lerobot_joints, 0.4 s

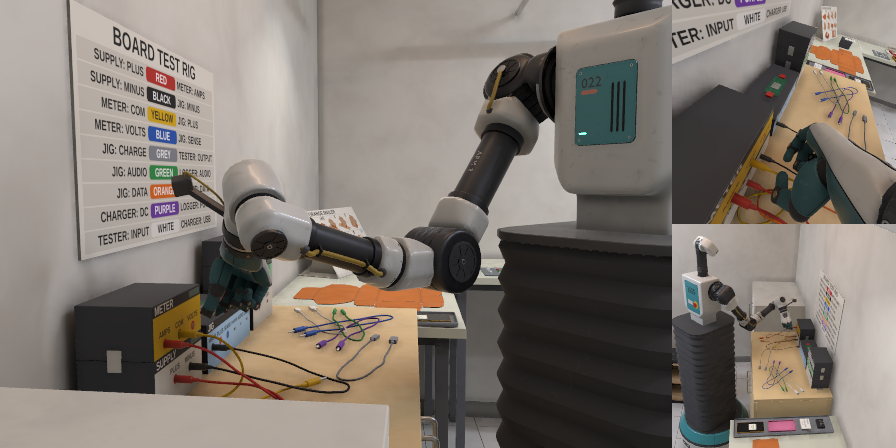R joints 32 -1 76 -40 -111 128, 507 -343 994, 36 -18 -92, -67 -73 -12, 6, tips 17 32 106, 18 63 108, 7 43 73, -10 40 63, -21 39 59. Torso joints 449. Base. Camera 823 428 1198, -57 -82 -8, -82 57 -1
{"j1.pos": 32.0, "j2.pos": -1.4, "j3.pos": 76.4, "j4.pos": -40.1, "j5.pos": -111.5, "j6.pos": 128.0, "grip.pos": 6, "thumb_x.pos": 17.4, "thumb_y.pos": 31.9, "thumb_z.pos": 106.3, "index_x.pos": 17.7, "index_y.pos": 62.6, "index_z.pos": 108.0, "middle_x.pos": 6.6, "middle_y.pos": 42.9, "middle_z.pos": 73.5, "ring_x.pos": -9.9, "ring_y.pos": 40.1, "ring_z.pos": 63.4, "little_x.pos": -21.2, "little_y.pos": 38.9, "little_z.pos": 58.6, "t1.pos": 449.2, "forward.pos": 0.0, "left.pos": 0.0, "turn_left.pos": 0.0}

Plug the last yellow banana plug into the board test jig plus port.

{"j1.pos": 20.0, "j2.pos": -4.0, "j3.pos": 93.5, "j4.pos": -46.3, "j5.pos": -99.9, "j6.pos": 105.8, "grip.pos": 7, "thumb_x.pos": 17.6, "thumb_y.pos": 31.7, "thumb_z.pos": 106.3, "index_x.pos": 17.9, "index_y.pos": 61.7, "index_z.pos": 107.7, "middle_x.pos": 6.6, "middle_y.pos": 44.0, "middle_z.pos": 74.5, "ring_x.pos": -9.9, "ring_y.pos": 40.1, "ring_z.pos": 65.9, "little_x.pos": -20.9, "little_y.pos": 38.9, "little_z.pos": 58.9, "t1.pos": 449.2, "forward.pos": 0.0, "left.pos": 0.1, "turn_left.pos": 0.0}
